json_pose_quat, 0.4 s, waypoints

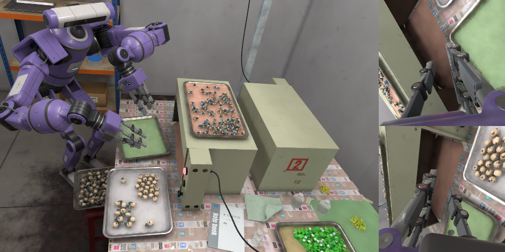R 787 -219 206, 60 58 -55, -39 -39 -83, 28. L 681 -46 241, 58 18 -80, -74 -30 -60, 29. Camera 1351 -812 941, -40 68 -61, 80 59 13
{"right": {"position": [0.787, -0.219, 0.206], "rotation": [0.436, -0.812, 0.340, -0.185], "gripper": 0.028}, "left": {"position": [0.681, -0.046, 0.241], "rotation": [0.249, -0.781, 0.537, -0.197], "gripper": 0.029}}

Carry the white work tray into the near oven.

{"right": {"position": [0.787, -0.219, 0.150], "rotation": [0.437, -0.812, 0.339, -0.188]}, "left": {"position": [0.681, -0.046, 0.184]}}
